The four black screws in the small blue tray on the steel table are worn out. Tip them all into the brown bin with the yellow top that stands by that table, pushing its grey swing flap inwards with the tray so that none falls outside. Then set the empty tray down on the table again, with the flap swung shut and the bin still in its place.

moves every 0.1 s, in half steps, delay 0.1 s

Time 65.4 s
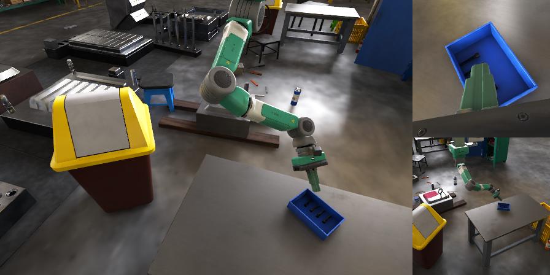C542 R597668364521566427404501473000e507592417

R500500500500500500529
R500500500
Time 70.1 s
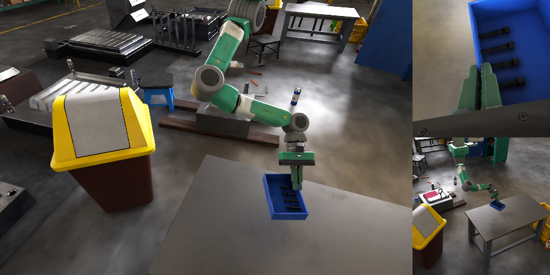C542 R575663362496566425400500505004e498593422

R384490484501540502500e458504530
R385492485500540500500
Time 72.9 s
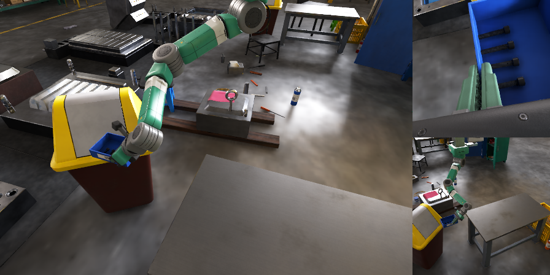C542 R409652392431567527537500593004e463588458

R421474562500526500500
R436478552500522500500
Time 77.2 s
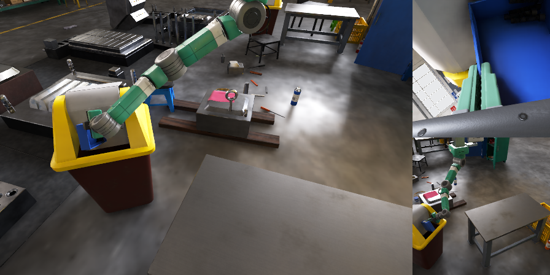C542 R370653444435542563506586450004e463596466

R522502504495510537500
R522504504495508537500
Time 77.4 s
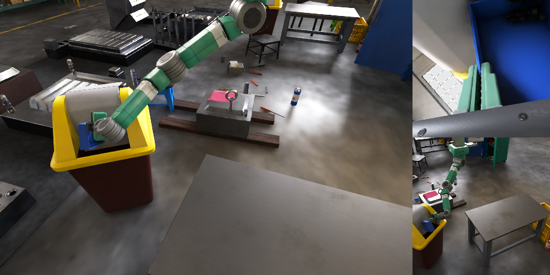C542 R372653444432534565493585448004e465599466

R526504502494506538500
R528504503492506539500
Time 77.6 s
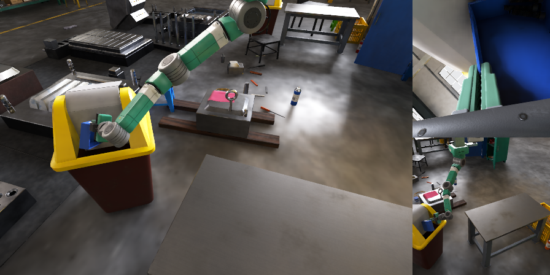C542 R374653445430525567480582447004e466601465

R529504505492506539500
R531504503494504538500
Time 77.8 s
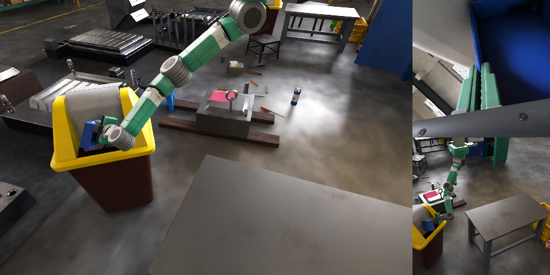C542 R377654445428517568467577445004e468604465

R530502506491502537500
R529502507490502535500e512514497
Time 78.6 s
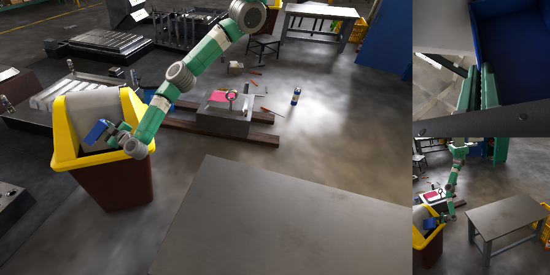C542 R386654447427497569441554440004e472609465

hold
hold
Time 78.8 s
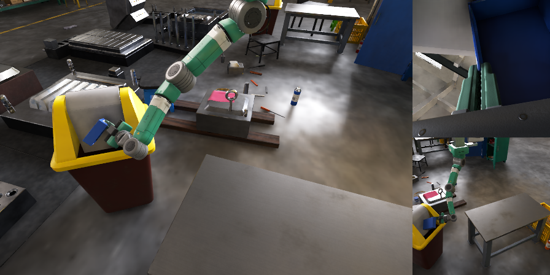C542 R386654447428497569441554440004e472609464

R500498500
hold
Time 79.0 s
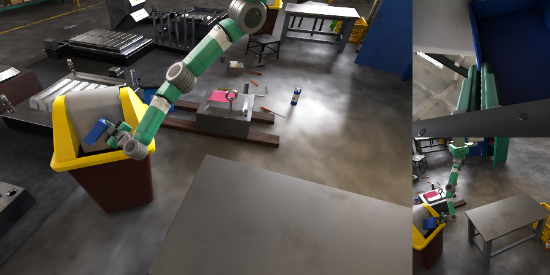C542 R386655446428497569441554440004e473609463

hold
R501496490503496501500
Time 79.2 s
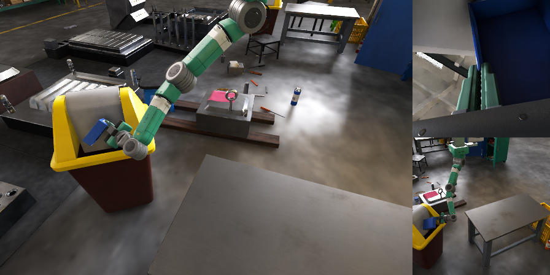C542 R386654447428497569441554440004e473609463

R503494479509492499500
R506490465514488496500
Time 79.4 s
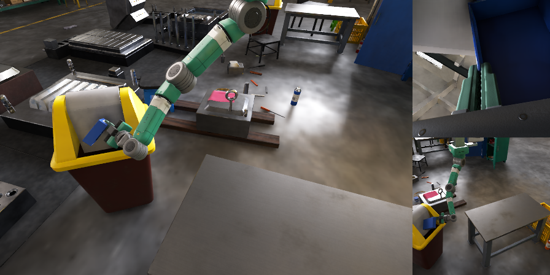C542 R386654446427496568441554440004e473609463

R507488457517484496500
R507486452519484497500
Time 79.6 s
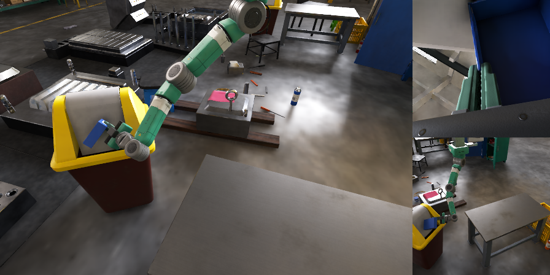C542 R387653442424494565445558440004e473609463

R508486451521484498500
R512484446521482498500
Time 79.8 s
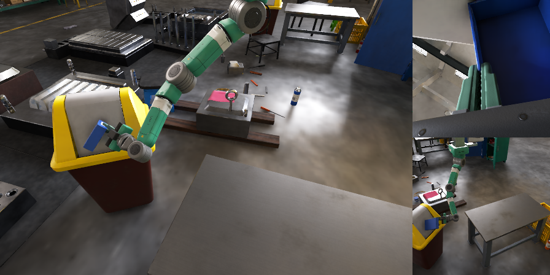C542 R387652438420491560449563441004e473609463

R514484445522482497500
R515482440525480498500
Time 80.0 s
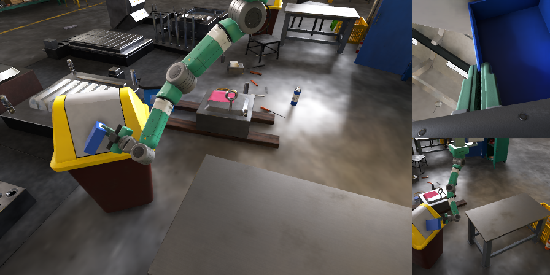C542 R389650432417488554453568443004e473609462

R520478429529476497500
R526474420533474500500e491484497
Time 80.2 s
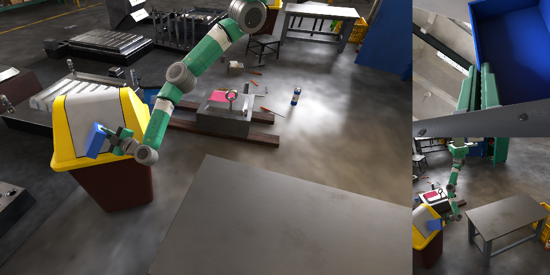C542 R390649426413484547458573446004e473608462

R530474418536472500500e487480494
R535472415537472502500
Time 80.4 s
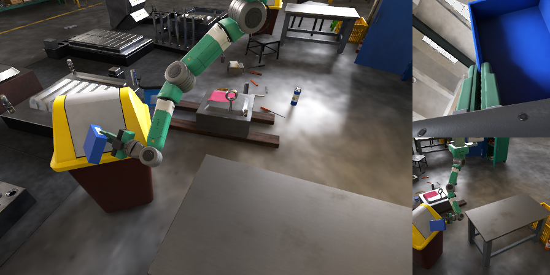C542 R393646417409480536464580452004e472607462

R541472417537472502500
R548470417537472505500
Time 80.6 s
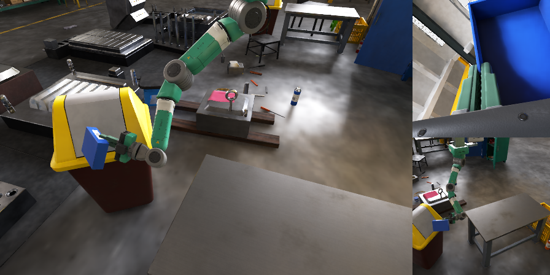C542 R397643408406476523468586460004e470605461

R553472421537474505500
R561472419538474506500
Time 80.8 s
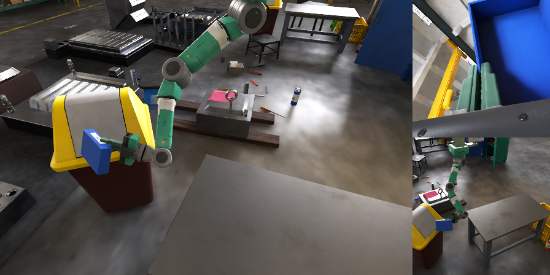C542 R402640400404473510471591469004e469602461

R566472423539474508500
R575474424538476511500
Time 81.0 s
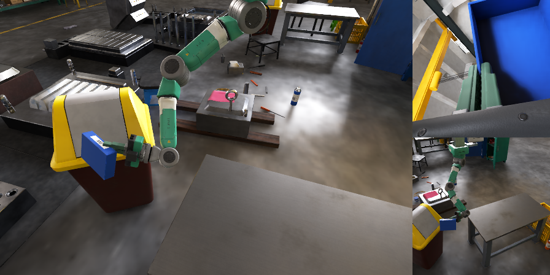C542 R408637391404471497472594479004e468600460

R580474425538476511500e493474486
R589478429538476511500e496486493
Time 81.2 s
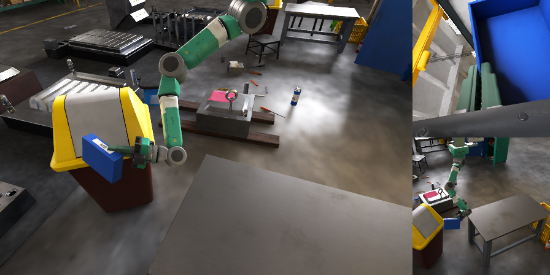C542 R416635383406469484471595490004e466597458

R596480434540478510500e497490495
R601482438538478511500e499492496
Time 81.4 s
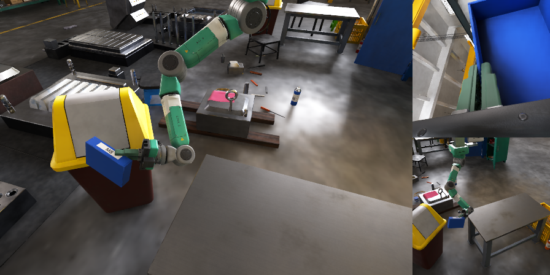C542 R425632375409470472468595501004e466595457

R606484439539478512500e502492492
R612490445539478512500
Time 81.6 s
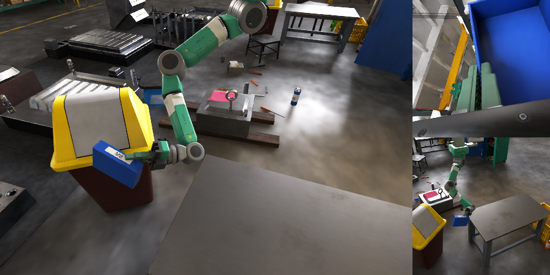C542 R435631369412472461465593512004e466594457

R617494451539478512500
R620498456538476513500e507494481
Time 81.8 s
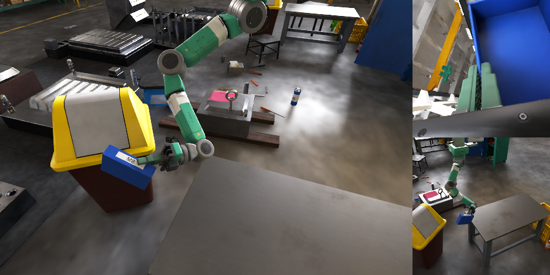C542 R447630363417475450460589523004e466593455

R622500463538476513500e508496480
R622504470538476513500
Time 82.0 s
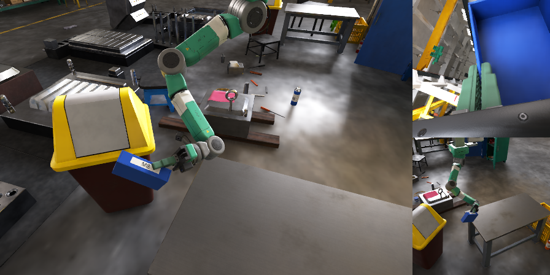C542 R460629358423479440453583531004e467591452

R623506471536476515500
R620510475536474515500
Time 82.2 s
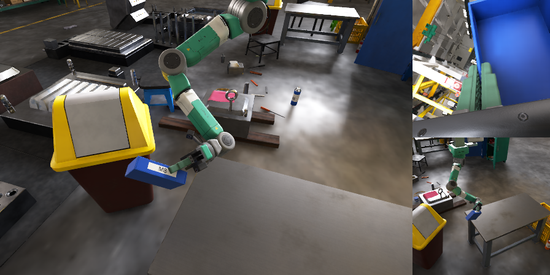C542 R473630355429485431447575538004e468590450

R620514483536474515500
R619516488534472516500
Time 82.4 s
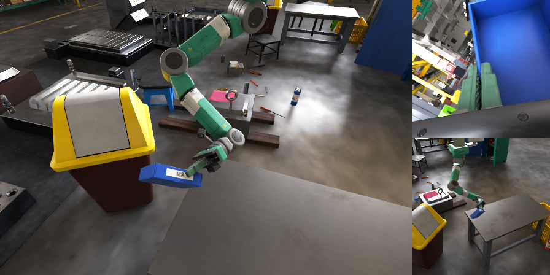C542 R485631352436491424439567542004e469588445

R618518489532472515500
R617520492532470515500
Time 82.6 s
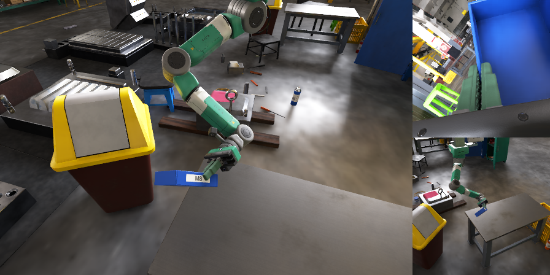C542 R498633351444498417431558544004e472586441

R615522496532470515500
R613526500532468515500
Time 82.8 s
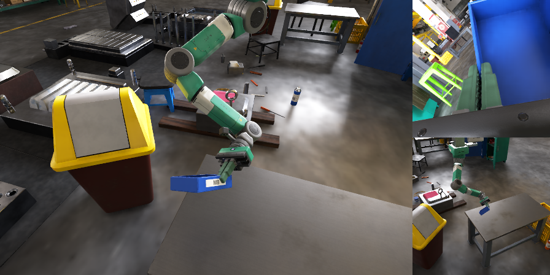C542 R511635350453505412424549543004e474584437

R612528503532468515500
R610530506530468516500
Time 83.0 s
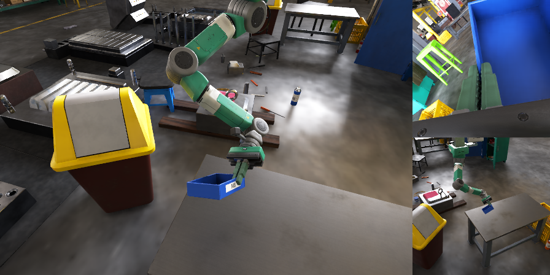C542 R523638350463513408417540539004e478582432

R608530507528466517500
R608534510527464516500
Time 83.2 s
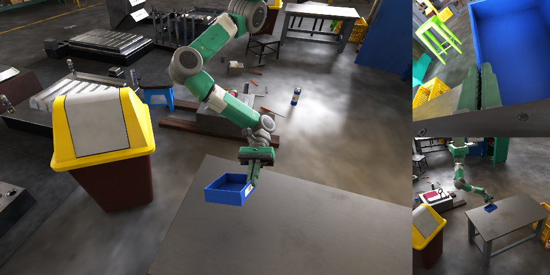C542 R534641351473522406411531533004e481581428

R606536511527464516500
R604540515527466516500
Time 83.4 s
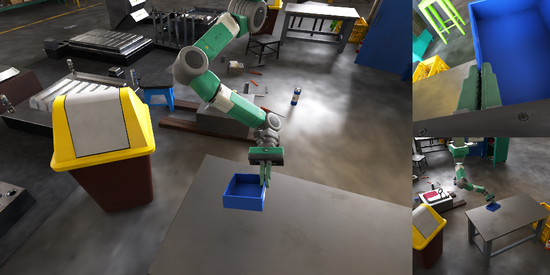C542 R546644352484530406405522523004e485579424

R602540516526466514500
R591540519522466512500e547480466
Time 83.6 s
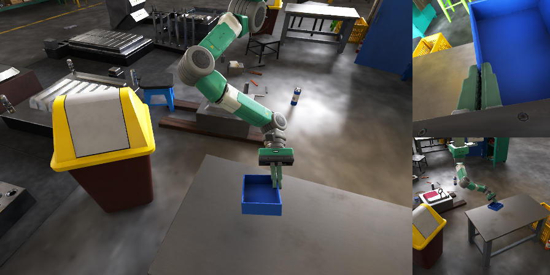C542 R557649353493538408402515513004e490577420

R578536516519470511500e543482471
R554526512513480508500
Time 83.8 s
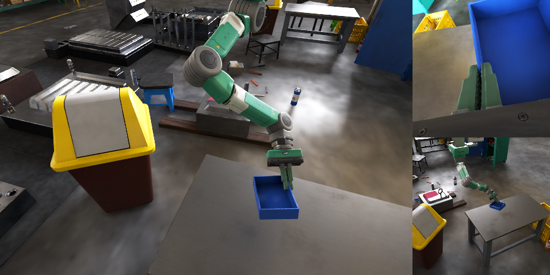C542 R567653355503546411401510502004e495576416

R534516508508488504500
R516508506
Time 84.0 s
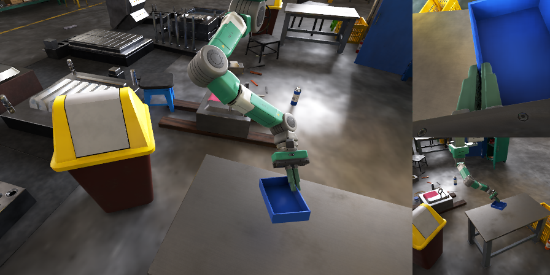C542 R573656356508551414400507494004e499575414

hold
R500500500500498500500
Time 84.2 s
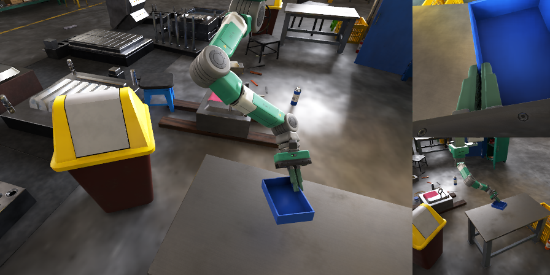C542 R575657357510552415401506492004e500575414

hold
hold
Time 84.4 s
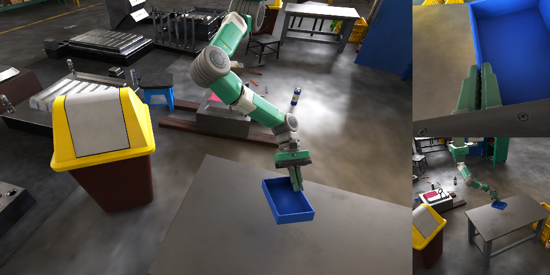C542 R575657357511552415401507491004e500575414

R514508503502494503500
R534520508506488506500
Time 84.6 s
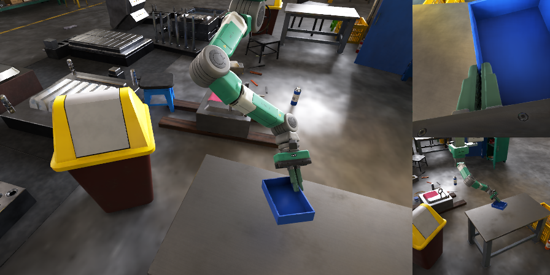C542 R575657357511552415401507491004e500575414

R558534515512478507500
R571546520513470508500
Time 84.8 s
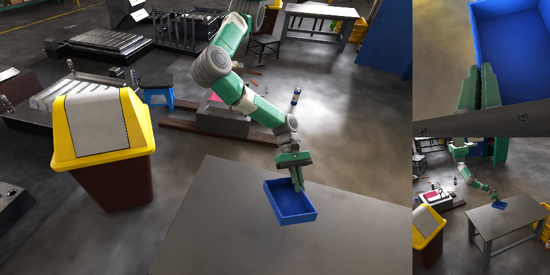C542 R579659357514554417401505487004e502575413

R576554524513466508500e541520490
R577556526513466508500e534534497
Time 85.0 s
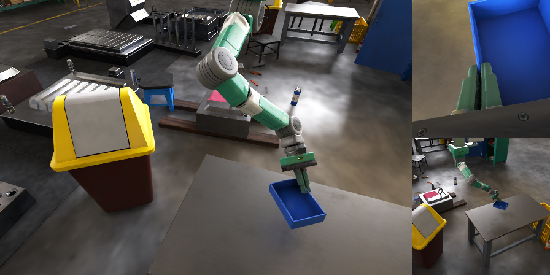C542 R586664359520558421403503477004e507575411

R569556524510468508500e535534498
R559554521506470506500e538526496
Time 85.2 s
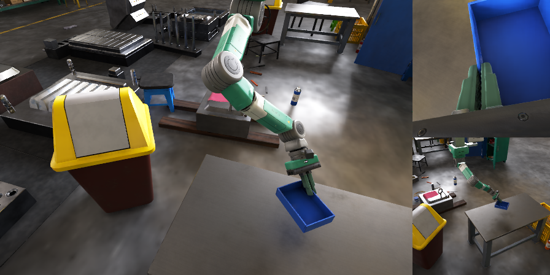C542 R594670362528563427406502465004e511579410

R545552518502474503500
R534550516502480503500
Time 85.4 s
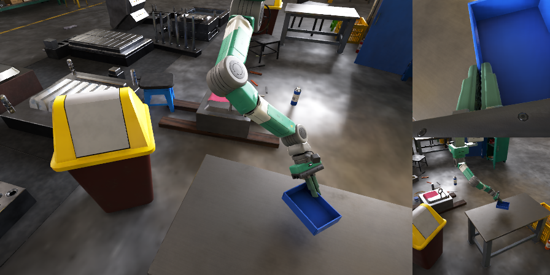C542 R601676364534565432411500455004e515582410

R524544511501486502500e514536510
R517538508501490502500e501546519
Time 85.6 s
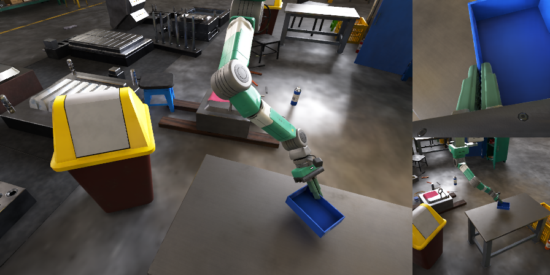C542 R604681365539566436414500448004e518584410

R508528504500494500500
R503518501
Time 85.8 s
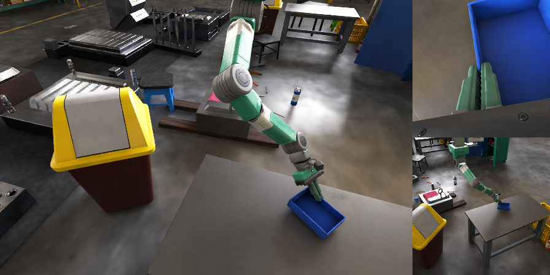C542 R607686366541567438416500445004e519589412

R502508499
R500502500
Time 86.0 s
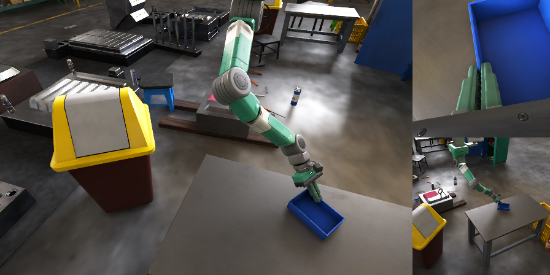C542 R607688366542567438417500444004e519591413

hold
hold
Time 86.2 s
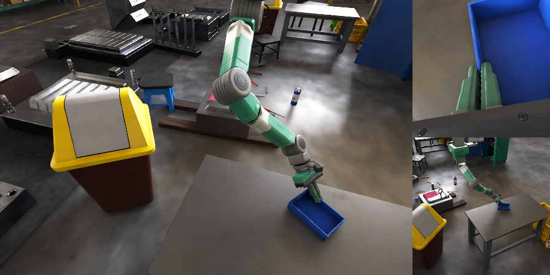C542 R607688366542567438417500444004e519591413

R498502501500500500538
hold
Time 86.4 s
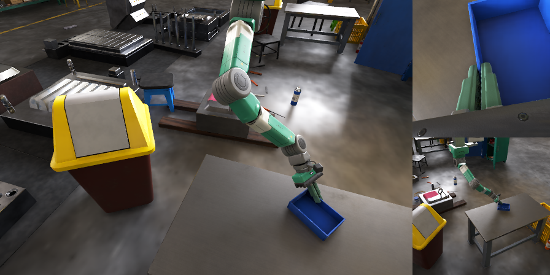C542 R607688366542567438417500444004e519591413

hold
hold
